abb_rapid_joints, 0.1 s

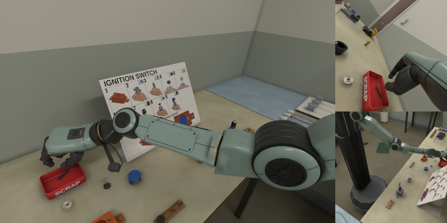R joints -25 43 44 46 -34 -69, 796 437 77, 43 26 -86, 38 82 43, 5, tips 19 39 149, 21 73 150, 8 52 89, -13 49 79. Torso joints 637. Base. Camera 320 458 508, 63 -58 -52, -65 -76 7
MoveAbsJ [-24.5,43.2,43.9,45.7,-33.7,-68.7], vmax, fine, tool0;
g_MoveTo 4.8;
Set_thumb [19.5,38.8,149.1];
Set_index [21.0,73.2,150.2];
Set_middle [8.2,52.3,88.8];
Set_ring [-13.4,48.6,79.4];
Set_torso [637.0];
Set_base [0.0,0.0,0.0];

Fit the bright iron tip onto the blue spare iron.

MoveAbsJ [-24.5,43.3,43.1,46.5,-33.2,-69.7], vmax, fine, tool0;
Set_thumb [19.9,39.8,148.4];
Set_index [20.8,72.4,150.2];
Set_middle [8.2,52.3,89.0];
Set_ring [-13.4,48.6,78.6];
Set_torso [664.4];
